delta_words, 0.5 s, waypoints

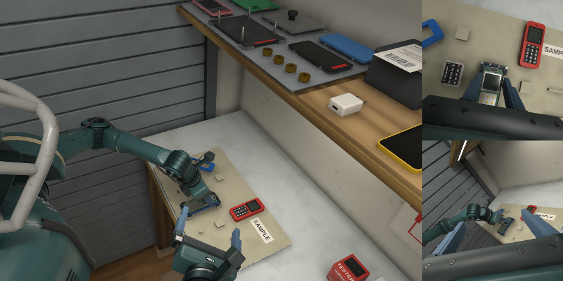R 11 554 372, 10 19 98, 90 39 -17, 110. L 7 781 629, 40 90 19, 45 -1 -89, 40. Base. Camera 832, 2 65 76, 100 -2 0

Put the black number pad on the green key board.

L up 8 B500500500
